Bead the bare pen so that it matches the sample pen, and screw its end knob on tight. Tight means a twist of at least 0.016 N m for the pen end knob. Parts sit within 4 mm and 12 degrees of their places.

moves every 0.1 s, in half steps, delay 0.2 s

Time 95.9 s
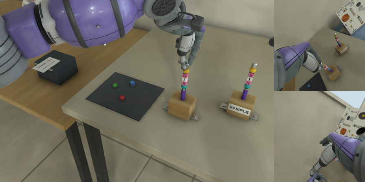C540 R558543322469488594594510532096t515488623i521606624m504606625r487607622e547618244 L529584373502600502433503426002t516467624i516444626m506455575r490459566e440550335

Lt497492498i503507498
Li504508498
Lt498491499i504508498
Lt499491499i503509498
Lt499491499
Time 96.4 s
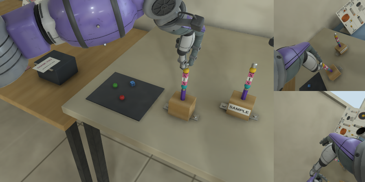C540 R558543322469488594594510532096t515488623i521606624m504606625r487607622e547618244 L529584373502600502433503426000t510465624i521445626m506455575r490459566e440550335

Li500508498
Lt497499500i503500500
Lt495502500i504498500
Lt497502500i504496500
Lt501504499i499492500
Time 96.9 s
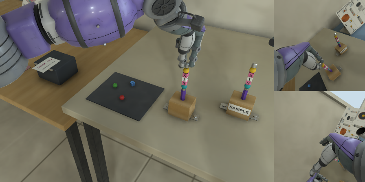C540 R558543322469488594594510532096t515488623i521606624m504606625r487607622e547618244 L529584373502600502433503426000t505464625i525449626m506455575r490459566e440550335

Lt507506500i494490501
Lt511506500i490492500
Lt510503500i492496500
Lt506498499i496502499
Lt503493499i500507499
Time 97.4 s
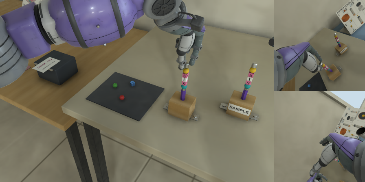C540 R558543322469488594594510532096t515488623i521606624m504606625r487607622e547618244 L529584373502600502433503426008t513470625i517440627m506455575r490459566e440550335

Lt501491499i501510499
Lt499493499i501508499
hold
Lt498493498i502507497
Lt498492498
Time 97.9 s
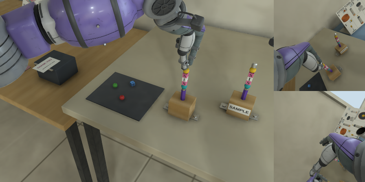C540 R558543322469488594594510532096t515488623i521606624m504606625r487607622e547618244 L529584373502600502433503426002t515467625i516444627m506455575r490459566e440550335

Lt497492498i503507497
Lt497491498i503508498
Lt498491499i503508499
Lt499491499i502508498
Lt500491499i501508498
